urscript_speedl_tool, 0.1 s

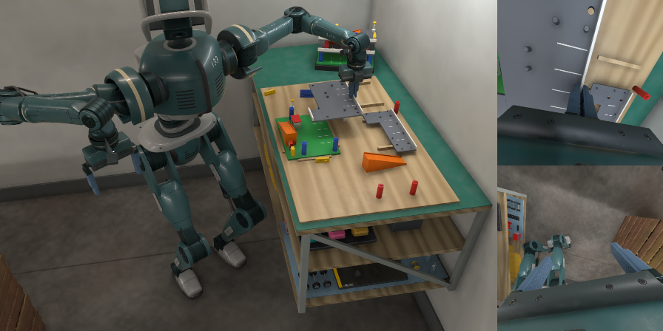R -380 814 893, 0 100 0, -78 0 -63, 110. L 350 957 1483, 1 100 2, 99 -1 14, 3. Base. Camera 1071, -3 66 75, 100 4 0

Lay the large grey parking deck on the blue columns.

speedl(in_tool([0.000, 0.000, 0.000, 0.00, 0.00, 0.00]), a=5) # right
rq_move(0) # right
speedl(in_tool([-0.123, -0.162, -0.016, 0.02, -0.05, -0.01]), a=5) # left
rq_move(255) # left
set_base([0.000, 0.000, 0.00])
